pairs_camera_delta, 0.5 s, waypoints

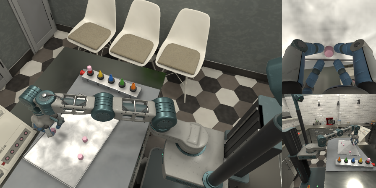R -447 170 1021, -5 61 79, -94 24 -24, 39, tips 0 -29 157, 29 0 157, 0 29 157, -29 0 157. Base. Camera 993, 5 -60 -79

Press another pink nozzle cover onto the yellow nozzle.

position x=-1 y=+10 z=+13 rotation rx=+0.1 ry=-0.6 rz=+0.3 grip=-16 thumb thumb_x=+0 thumb_y=+7 thumb_z=+0 index index_x=-7 index_y=+0 index_z=+0 middle middle_x=+0 middle_y=-9 middle_z=+0 ring ring_x=+7 ring_y=+0 ring_z=+0 | base forward=+0 left=+0 turn_left=+0.0
